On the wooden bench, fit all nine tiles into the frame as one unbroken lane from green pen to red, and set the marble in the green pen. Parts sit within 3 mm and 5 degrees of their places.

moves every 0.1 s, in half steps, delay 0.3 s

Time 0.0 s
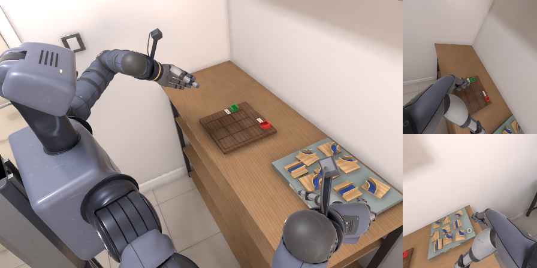C542 R555634334500562578597520484096t515488623i521606624m504606625r487607622l472604602e496662261 L480622449582556496518467408096t515512623i521394624m504394625r487393622l472396602e399613485

hold
R500494500 L500494500
R500480500e500482500 L500482500e500482500
R500464500e498464499 L500464500e500464500
R498454499e500454500 L498452499e500454500
R498448499e504452499 L498448499e500454500
R500452500e504454499 L500452500e500456500
R500460500e500460500 L500460500e500460500
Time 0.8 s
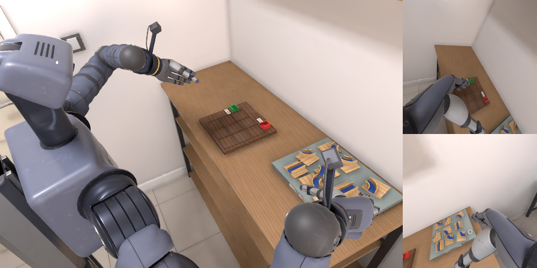C542 R555627334500562578597520484096t515488623i521606624m504606625r487607622l472604602e496655261 L480615449582556496518467408096t515512623i521394624m504394625r487393622l472396602e399606485

R500468500e496466501 L500468500e498464499
R500480500e493476502 L500480500e498474501
hold
hold
hold
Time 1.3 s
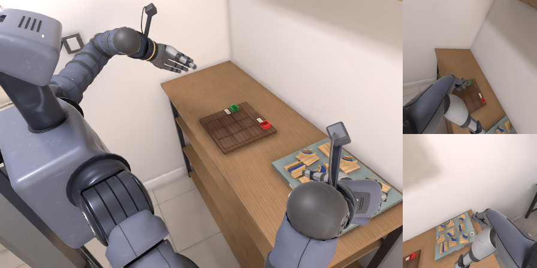C542 R555617334500562578597520484096t515488623i521606624m504606625r487607622l472604602e496644261 L480605449582556496518467407096t515512623i521394624m504394625r487393622l472396602e399595485

hold
hold
B500500503
B500500511
B500500523
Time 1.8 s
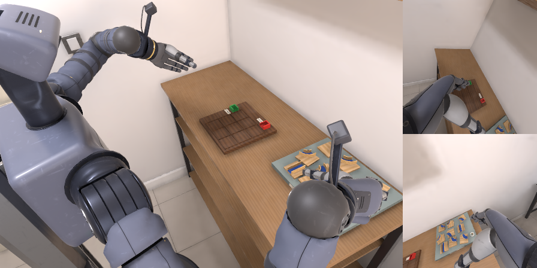C542 R555617334500562578597520484096t515488623i521606624m504606625r487607622l472604602e496644261 L480605449582557496518467408096t515512623i521394624m504394625r487393622l472396602e399595485

R499498504 B500500536
R498498506 L497500503 B500500547
B500500556
B500500563
L498500501 B500500569
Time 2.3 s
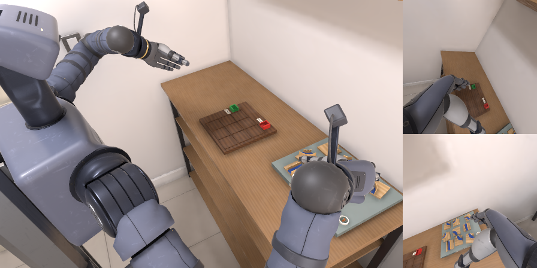C542 R556617350492562578598520494096t515488623i521606624m504606625r487607622l472604602e505644271 L469605456582557505528467410096t515512623i521394624m504394625r487393622l472396602e385595483

R499500502 B500500573
B500500575
L498500499 B500500575
B500500573
B500500568
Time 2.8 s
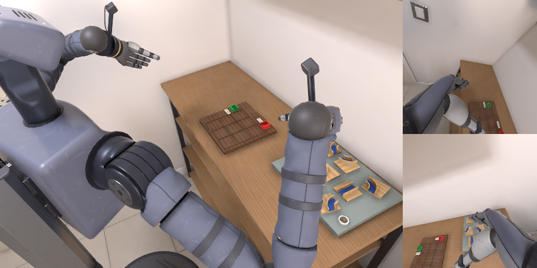C542 R550617391471562573596520520096t515488623i521606624m504606625r487607622l472604602e522644301 L438605470578556526551467421096t515512623i521394624m504394625r487393622l472396602e349595474

B500500562
B500500555
R501500498 B500500545
R501500496 B500500534
L502498499 B500500523
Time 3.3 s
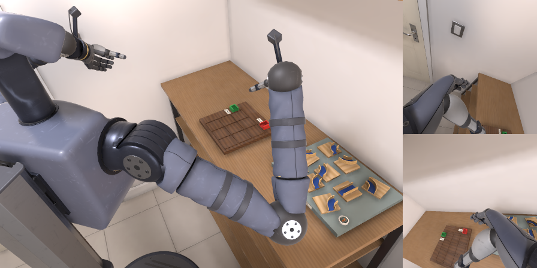C542 R535617427454562563588520544096t515488623i521606624m504606625r487607622l472604602e530644333 L406605475569556545569467436096t515512623i521394624m504394625r487393622l472396602e320596456

L504498499 B500500511
R503500497
hold
hold
L500500500
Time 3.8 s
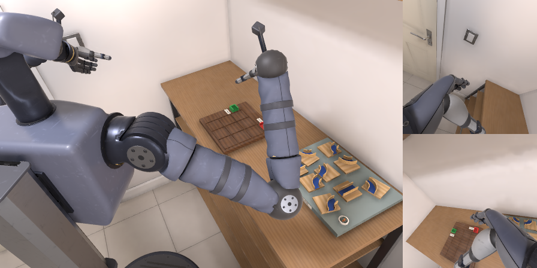C542 R529617436449562560584520550096t515488623i521606624m504606625r487607622l472604602e531644342 L397605475566556550574467441096t515512623i521394624m504394625r487393622l472396602e312595450

hold
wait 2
Rm500497500
Ri498500500m500480498r500487501l500497502
Ri496500500m501453483r500460494l502476507
Ri495500500m502445459r502439468l506444494
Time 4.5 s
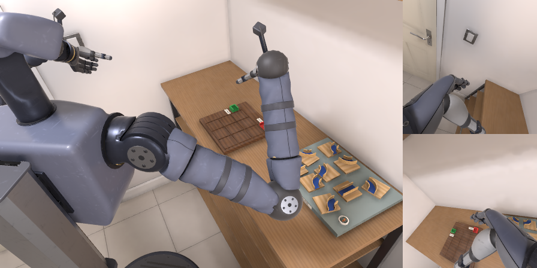C542 R529617436449562560584520550096t515488623i521606624m504606625r487607622l472604602e531644342 L398605475566556550574467441096t515512623i521394624m504394625r487393622l472396602e312595450

Rm502461454r503450451l507440465
Ri498500500m501485468r502476457l504463454
Rr501495479l501492467
Rm500500496l500501486
Rt500501500i500498500r500501494l501501495
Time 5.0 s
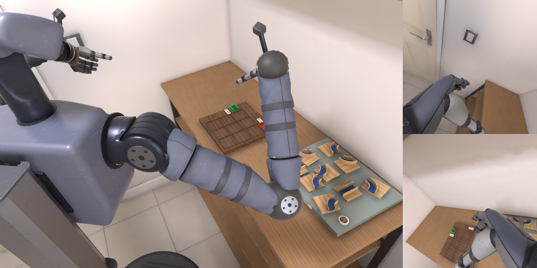C542 R529617436449562560584520550071t515488623i516604624m506544582r490541582l478540584e531644342 L398605475566556550574467441096t515512623i521394624m504394625r487393622l472396602e312595450

R510506492498504499500t500510501i500490501r500501495
R523514483497508497500t500513501i500487501
R543528470493516494500t500515501i500485501
R563540457491524494500t500513500i500486500
R578552449489528493500t500513500i500487500
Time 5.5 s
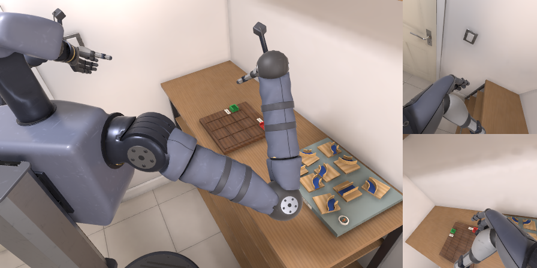C542 R531618435451563560585520548062t515494624i516598625m506544574r490540567l479539560e530645341 L397605475566556550574467441096t515512623i521394624m504394625r487393622l472396602e312595450

R585560444488530492500t500513500i500488500
R585566444486532490500t500511500i500495500
R583570446486534490500t500503500i500495500
R578576449486534490500t500502500e467520462
R575582452486534490500t500499500i500498500
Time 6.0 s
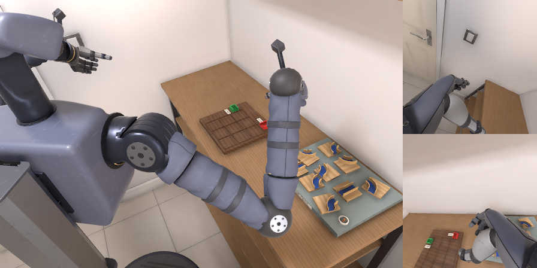C542 R551631422470571564595518525031t515515624i516577625m506544574r490540566l479539560e521654333 L397604475566556550574467441096t515512623i521394624m504394625r487393622l472396602e312595450

R570588455486534490500t501511498i501489498m500500498r500500498l500500498
R565594459487532488500t500501500i499500500m500500501r500500499l500500499
R555604465487532488500t499500500m500500501r500500501
R545610471486534490500m500500501r500500501l500500501e464526495
R530604481488528491500t500499500e469522500
